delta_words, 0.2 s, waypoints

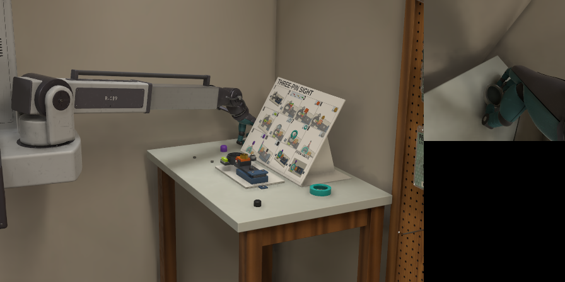R 140 735 2522, 0 100 0, 77 0 63, 23, tips 16 18 106, 16 79 106, 6 32 76, -8 29 69, -16 30 59. Base. Camera 733, 0 28 96, 100 0 0

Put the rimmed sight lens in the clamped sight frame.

R left 6 up 16 near 2 tipaway 1 tipright 2 close 15t500505499i501495499m500499496r500499496l500501498 B500500500
